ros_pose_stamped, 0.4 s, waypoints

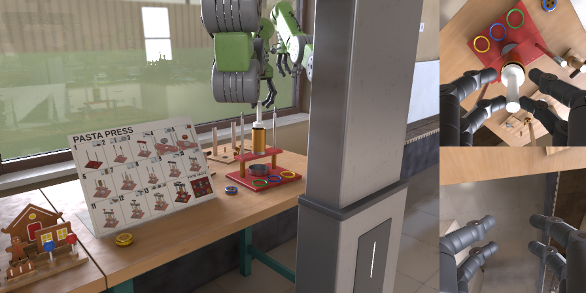R 533 -513 378, -2 -27 -96, 100 -8 0, 39, tips 18 -28 147, 18 27 147, -18 27 146, -18 -27 146. L 405 -200 292, 0 0 -100, 64 77 0, 36, tips 19 25 146, 18 -26 146, -18 -14 144, -18 15 143. Base. Camera -515 693 509, 76 -58 -28, -61 -79 -2
right_pose: {position: {x: 0.5330, y: -0.5127, z: 0.3780}, orientation: {x: 0.729, y: 0.671, z: -0.098, w: 0.092}}
right_gripper: {position: 0.0390}
right_thumb: {thumb_x: 0.0184, thumb_y: -0.0276, thumb_z: 0.1467}
right_index: {index_x: 0.0184, index_y: 0.0274, index_z: 0.1468}
right_middle: {middle_x: -0.0184, middle_y: 0.0269, middle_z: 0.1463}
right_ring: {ring_x: -0.0184, ring_y: -0.0270, ring_z: 0.1465}
left_pose: {position: {x: 0.4054, y: -0.2002, z: 0.2924}, orientation: {x: 0.338, y: 0.941, z: -0.002, w: 0.000}}
left_gripper: {position: 0.0356}
left_thumb: {thumb_x: 0.0188, thumb_y: 0.0255, thumb_z: 0.1464}
left_index: {index_x: 0.0184, index_y: -0.0261, index_z: 0.1463}
left_middle: {middle_x: -0.0184, middle_y: -0.0141, middle_z: 0.1435}
left_ring: {ring_x: -0.0184, ring_y: 0.0147, ring_z: 0.1434}
base: {forward: 0.0000, left: 0.0000, turn_left: 0.000}

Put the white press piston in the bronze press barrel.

right_pose: {position: {x: 0.5333, y: -0.5122, z: 0.3780}, orientation: {x: 0.729, y: 0.671, z: -0.098, w: 0.093}}
right_gripper: {position: 0.0388}
right_thumb: {thumb_x: 0.0184, thumb_y: -0.0275, thumb_z: 0.1468}
right_index: {index_x: 0.0184, index_y: 0.0273, index_z: 0.1468}
right_middle: {middle_x: -0.0184, middle_y: 0.0273, middle_z: 0.1471}
right_ring: {ring_x: -0.0184, ring_y: -0.0266, ring_z: 0.1466}
left_pose: {position: {x: 0.4051, y: -0.1991, z: 0.2638}, orientation: {x: 0.338, y: 0.941, z: -0.004, w: 0.004}}
left_gripper: {position: 0.0358}
left_thumb: {thumb_x: 0.0188, thumb_y: 0.0256, thumb_z: 0.1464}
left_index: {index_x: 0.0184, index_y: -0.0264, index_z: 0.1464}
left_middle: {middle_x: -0.0184, middle_y: -0.0006, middle_z: 0.1377}
left_ring: {ring_x: -0.0184, ring_y: 0.0012, ring_z: 0.1377}
base: {forward: -0.0001, left: 0.0000, turn_left: 0.000}
